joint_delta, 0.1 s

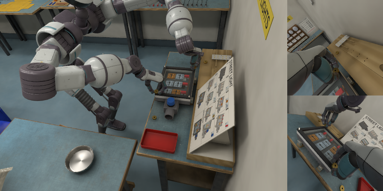R joints 148 52 -130 131 -125 45 -112, 621 -126 919, -1 -1 -100, 89 45 -1, 19, tips 20 38 153, 34 77 154, 8 78 155. L joints 133 26 -114 93 80 -103 146, 779 150 922, 0 1 -100, -13 -99 0, 15, tips 21 -39 152, 34 -74 155, 8 -74 154. Torso joints 392. Base. Camera 989 -912 1769, -35 61 -71, 91 39 -12

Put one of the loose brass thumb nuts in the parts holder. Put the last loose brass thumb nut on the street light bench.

R470505536508477555553501t500499499i500503500m500503500 L500500500499500500499485t503487497i497514495m500503499 B500500500
